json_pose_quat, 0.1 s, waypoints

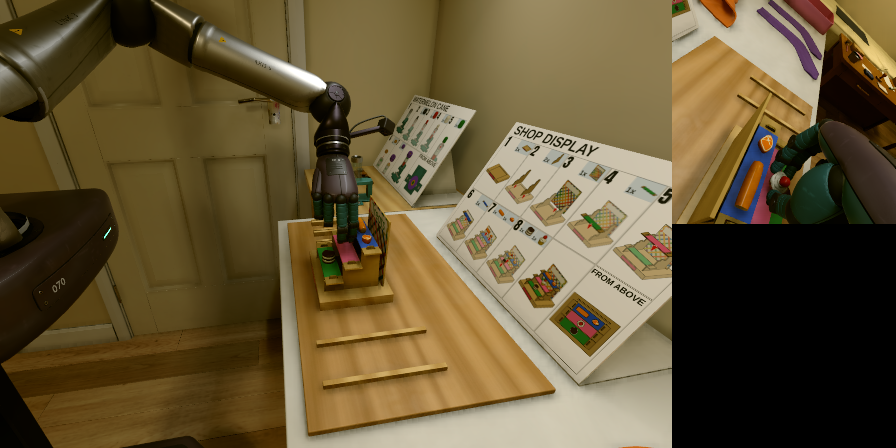R 503 158 108, 0 0 -100, -10 -99 0, 16, tips 15 29 124, 24 59 125, 6 60 125, -10 41 64, -21 39 58. Base. Camera 388 -365 392, 17 88 -45, 98 -19 0
{"arm": {"position": [0.503, 0.158, 0.108], "rotation": [0.001, 0.999, -0.051, 0.002], "gripper": 0.016, "thumb": [0.015, 0.029, 0.124], "index": [0.024, 0.059, 0.125], "middle": [0.006, 0.060, 0.125], "ring": [-0.010, 0.041, 0.064], "little": [-0.021, 0.039, 0.058]}, "base": [0.000, 0.000, 0.000]}

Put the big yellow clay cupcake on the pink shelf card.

{"arm": {"position": [0.505, 0.158, 0.096], "rotation": [-0.003, 0.999, -0.053, 0.000], "gripper": 0.013, "thumb": [0.015, 0.031, 0.124], "index": [0.024, 0.058, 0.125], "middle": [0.006, 0.058, 0.125], "little": [-0.022, 0.039, 0.058]}}
